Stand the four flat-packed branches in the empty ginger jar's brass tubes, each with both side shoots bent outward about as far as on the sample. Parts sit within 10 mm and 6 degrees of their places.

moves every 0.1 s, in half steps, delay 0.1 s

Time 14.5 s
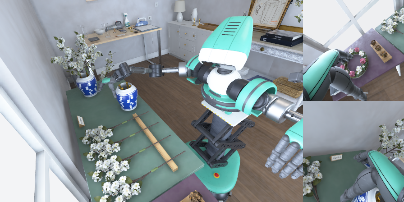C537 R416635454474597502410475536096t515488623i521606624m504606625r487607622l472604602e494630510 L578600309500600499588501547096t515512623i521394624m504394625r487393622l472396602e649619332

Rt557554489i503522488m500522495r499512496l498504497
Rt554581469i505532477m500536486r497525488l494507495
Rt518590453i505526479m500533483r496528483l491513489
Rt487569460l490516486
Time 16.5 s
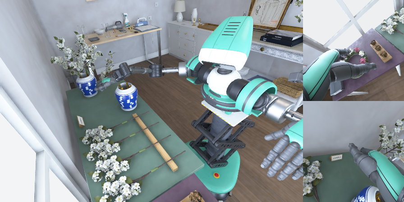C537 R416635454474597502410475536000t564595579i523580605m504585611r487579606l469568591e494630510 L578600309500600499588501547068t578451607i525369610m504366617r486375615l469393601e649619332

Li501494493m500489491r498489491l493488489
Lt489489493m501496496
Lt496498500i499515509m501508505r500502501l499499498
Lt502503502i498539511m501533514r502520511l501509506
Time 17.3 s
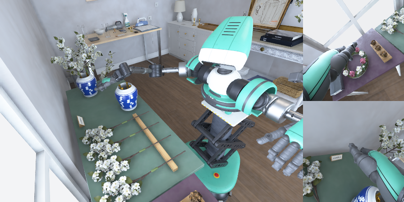C537 R416635454474597502410475536000t564595579i523580605m504585611r487579606l469568591e494630510 L578600309500600499588501547000t562402579i523414609m505405615r486409612l466415599e649619332

Lt502501500i500504497m500507498
Lt501501501m500504498l501504498
R500512500500502500500i499487493m500485492r501486492l501489493 L492504511504502503500i499515491m500517491r501514492l502512493
R498534500500508502500 L478510528512506511500
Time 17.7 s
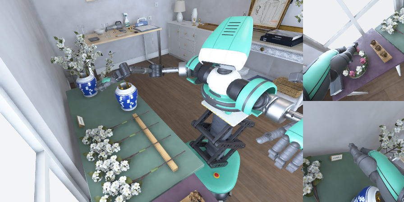C537 R416635454474597502410475536000t564595579i523580605m504584611r487578606l469568591e494630510 L578600309500600499588501547000t564404579i523419605m505416611r487421606l469431591e649619332

R496562499499514504500i500488492m500486492r501487492l501490493 L462520547521512519500i500512493m500514492r501513492l501510493
R496580499499520506500i500497498m500497498r500497498l500498498 L450530563526516524500i500503498m500503498r500503498l500502498
R496594499498524508500t499501500i500497498m500497498r500497498l500498498e505536497 L446540575531518527500t499500500i500503498m500503498r500503498l500502498e449594488
R496606499496526507500t497502500i500497498m500497498r500497498e506538493 L444548582534520532500i500503498m500503498r500503498l500502498e449610498
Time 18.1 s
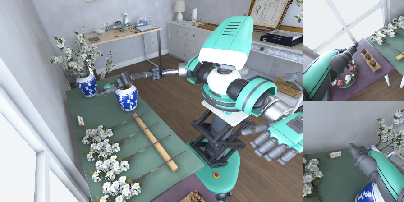C537 R415648454472596504415473546000t564595579i523567597m504569603r488564598l470557583e494635509 L569605320487598514591506540000t565404580i523433597m505431603r488436597l470442584e643628330

R498616500496528507500t495503499l500498498e507544485 L445556587538522534500t498499500m500503497e448624514
R500622500496530507500t501499500i500499499l500499499e509550477 L449562588540522535500t501500500i500501499e461628531
R502620500498530510500e510548471 L456568583540522533500e467632550
R504620501498528510500t504498501e511548468 L465574579538522532500t501501500e467638571
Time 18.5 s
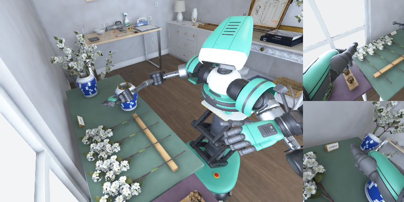C537 R415672454468594508428470562000t562597579i523564595m504566601r488561596l470555581e495644506 L557616338469585542594520529000t564404580i523436595m505434600r488439595l470444582e633652332

R506610499498526508500e512542464 L473572572536522532500
R507600497497524505500e510538461 L479570563533520529500
R507582497497520505500e510530463 L486564550527516526500
R506568499499516506500 L492558539524512521500
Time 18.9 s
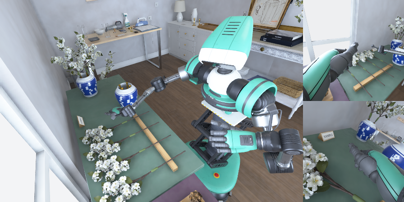C537 R416694454464593513442468575000t565596580i522564595m504566601r488561596l470555581e498652499 L551630353461565565592534522000t564404580i522436595m505434600r488439595l470444582e627679349

R504544499499512504500 L497542526516508513500
R504522501 L500522512507504506500
hold
R500498500
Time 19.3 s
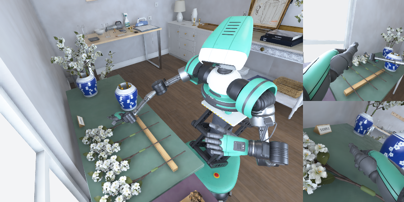C537 R416702454463592515448467579000t565596580i522564595m504566601r488561596l470555581e499656494 L550637358459555573589540521000t564405580i522436595m505434600r488439595l470444582e627689363

hold
R500500500
R500504500
R500508500
R500510500
